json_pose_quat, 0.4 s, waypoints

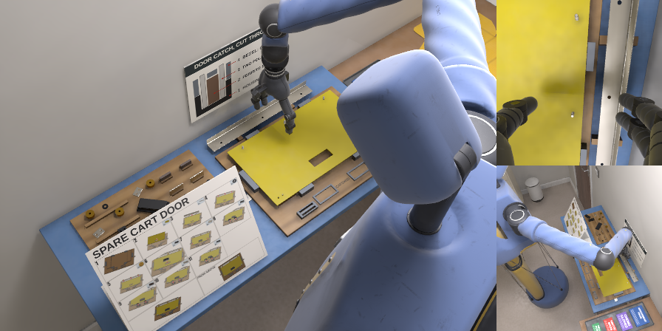R 653 -550 75, -5 1 -100, 97 -25 -5, 118, tips 0 -73 177, 15 67 178, -15 67 178. Base. Camera 17 407 1402, 36 -46 -81, -79 -62 1
{"arm": {"position": [0.653, -0.550, 0.075], "rotation": [0.018, -0.792, -0.611, 0.016], "gripper": 0.118, "thumb": [0.000, -0.073, 0.177], "index": [0.015, 0.067, 0.178], "middle": [-0.015, 0.067, 0.178]}, "base": [0.000, 0.000, 0.000]}

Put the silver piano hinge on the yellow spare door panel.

{"arm": {"position": [0.659, -0.552, 0.078], "rotation": [0.020, -0.791, -0.611, 0.019], "gripper": 0.088, "thumb": [0.000, -0.060, 0.177], "index": [0.015, 0.048, 0.178], "middle": [-0.015, 0.048, 0.178]}, "base": [0.000, 0.001, 0.000]}
